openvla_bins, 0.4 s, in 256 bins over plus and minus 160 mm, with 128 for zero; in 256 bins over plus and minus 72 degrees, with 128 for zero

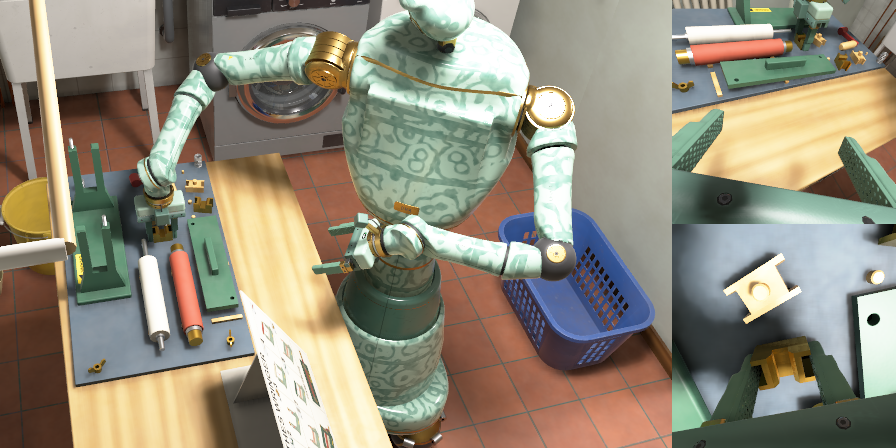R -421 24 2029, -9 68 73, 96 -14 26, 46. L -20 57 1843, -85 14 50, 28 -68 68, 110. Base. Camera 1532, 9 -69 -71

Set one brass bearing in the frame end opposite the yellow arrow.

128 128 128 128 128 128 143 128 128 128 128 128 128 255 128 128 128
